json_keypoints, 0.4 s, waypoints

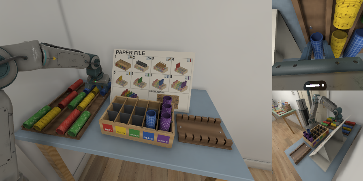R 643 64 27, 36 4 -93, -12 99 0, 30. Camera 95 -320 427, 80 26 -54, 30 -95 -1
{"arm": {"points": [600.0, 58.9, 138.5, 645.8, 39.4, 26.5, 640.0, 88.6, 26.5]}}

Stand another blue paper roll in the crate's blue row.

{"arm": {"points": [600.3, 59.0, 160.2, 645.1, 43.1, 48.1, 639.9, 83.9, 47.8]}}
